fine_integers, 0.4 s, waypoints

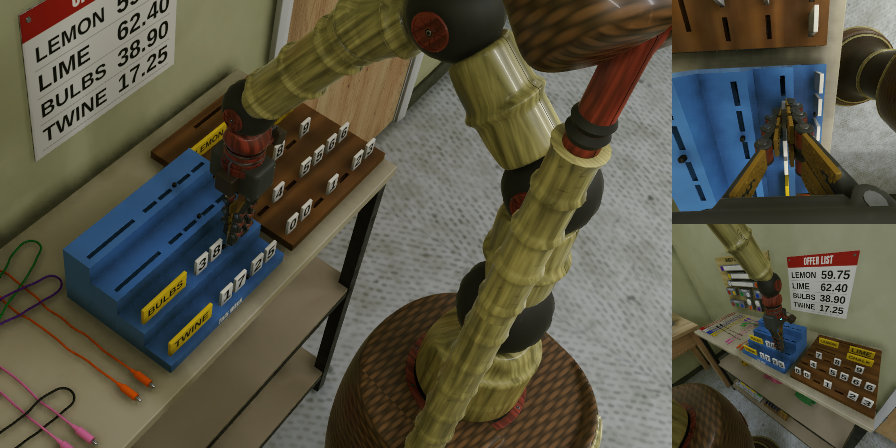R 480 78 90, 0 0 -100, -97 -22 0, 5. Camera -227 766 1302, 39 -52 -76, -66 -73 17
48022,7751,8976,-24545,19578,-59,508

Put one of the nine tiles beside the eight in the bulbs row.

47993,7700,8916,-24484,19530,-64,1708
